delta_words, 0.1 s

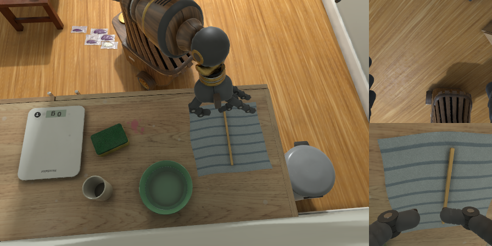R 96 622 284, 16 97 -17, 98 -13 17, 20, tips 0 -20 129, 23 99 132, 0 18 130, -23 99 132. L 581 600 758, 0 100 0, -65 0 -76, 126, tips 0 76 145, 23 -74 147, 0 -74 147, -23 -74 147. Camera 713, 2 93 38, 100 -2 0

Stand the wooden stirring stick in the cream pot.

R right 28 near 3 cw 4 tipleft 4 open 1t500500500i500504496m500501501r500504496 L right 0
